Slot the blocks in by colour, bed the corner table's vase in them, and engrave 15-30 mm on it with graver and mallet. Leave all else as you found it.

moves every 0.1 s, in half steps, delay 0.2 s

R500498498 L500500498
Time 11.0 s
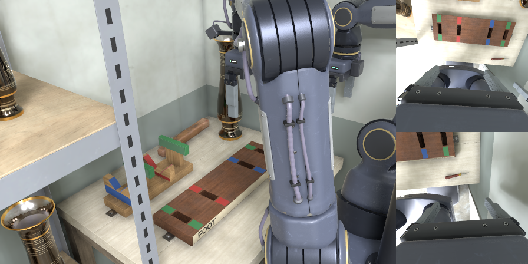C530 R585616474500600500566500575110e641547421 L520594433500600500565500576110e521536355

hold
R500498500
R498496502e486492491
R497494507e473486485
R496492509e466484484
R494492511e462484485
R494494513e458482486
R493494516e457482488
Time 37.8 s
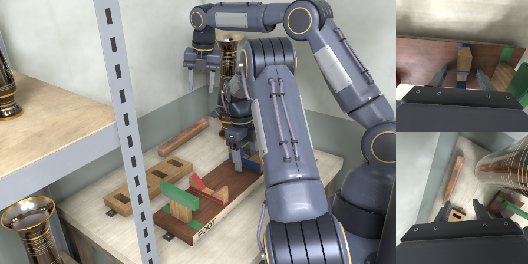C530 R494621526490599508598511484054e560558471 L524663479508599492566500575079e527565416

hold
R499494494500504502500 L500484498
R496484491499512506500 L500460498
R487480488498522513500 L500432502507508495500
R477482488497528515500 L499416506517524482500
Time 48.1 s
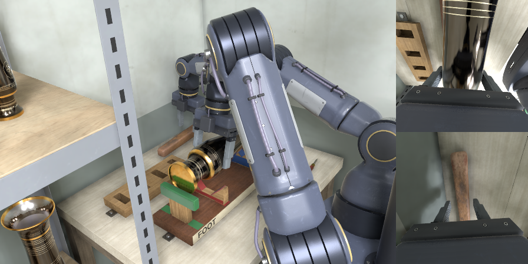C530 R480663539491599506579511440054e542588482 L498640449482596479575499434087e512548391

R502514498 L502534498e500512520
L502532498e500512518
L502524498
L502514498
L502506498
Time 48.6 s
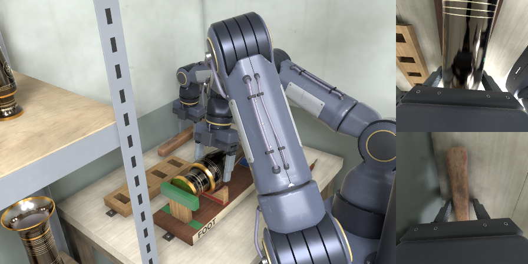C530 R480669539491599506579511440054e541591483 L498649449482596479575499434087e512550395

hold
hold
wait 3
R500498498
hold
hold
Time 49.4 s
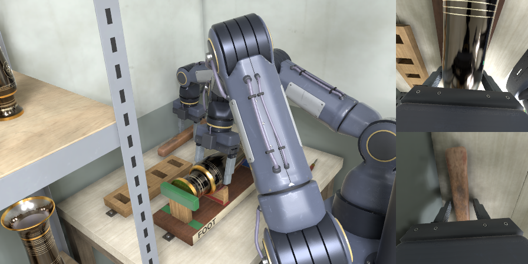C530 R480669539491599506579511440054e541591483 L498651449482596479575499434087e512551397

hold
R500498498500500500460 L499506496502500500523
R500498498500500500460
R502498498500500500460
R502498498500500500460 L500502498
R502496498500500500463
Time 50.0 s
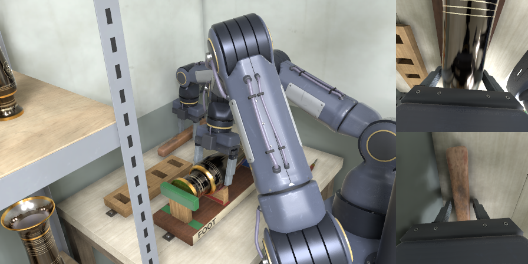C530 R480669539491599506579511440044e541592483 L498652449482596479575500434100e512551397

hold
R502492498
R502480498
R503460493 L502484502
R507440486500500502500 L507460507
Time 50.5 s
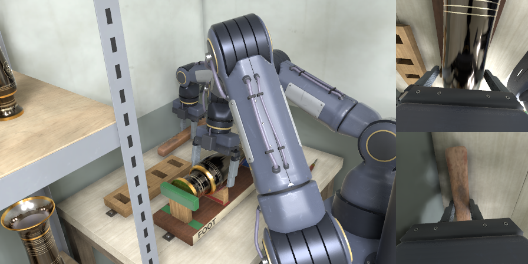C530 R480669539491599506579511440034e541592483 L498652449482596479575500434110e512551397

R515424471498502502500 L516434507504488501500
R524412455497504505500 L521418504513466506500
R531408441495504505500 L527414501522450510500
R534414436493504505500 L530424498525446513500
R532420437494490509500 L536434499529446513500
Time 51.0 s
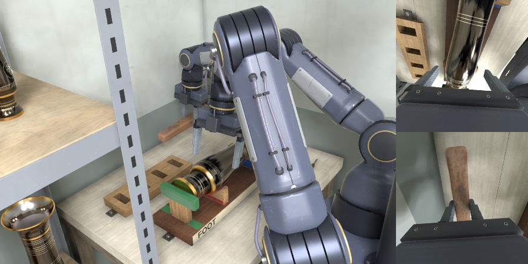C530 R484651532488599505578512438034e546577479 L501637451482597483585506447110e514547391

R529426441496468513500 L541444500533446512500
R526432446503450516500 L545452503534446510500
R523442453507442515500 L550460506534446508500
R520448457511440514500 L555470510536446505500
R517452462513440514500 L558478513535446503500
